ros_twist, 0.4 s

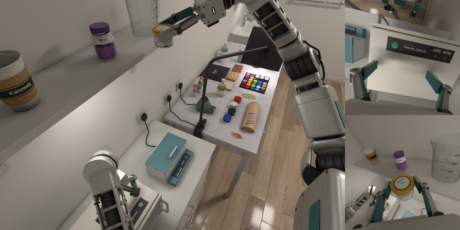R 686 -237 731, 74 52 -42, 57 -82 0, 70. L 678 128 220, 0 0 -100, 0 100 0, 144. Camera 369 259 946, 36 -62 -70, -87 -49 -2

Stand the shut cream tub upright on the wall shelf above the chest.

right_twist: {linear: {x: 0.090, y: 0.017, z: 0.008}, angular: {x: 0.00, y: 0.00, z: -0.27}}
right_gripper: {position: 0.066}
left_twist: {linear: {x: 0.000, y: 0.000, z: 0.000}, angular: {x: 0.00, y: 0.00, z: 0.00}}
left_gripper: {position: 0.144}
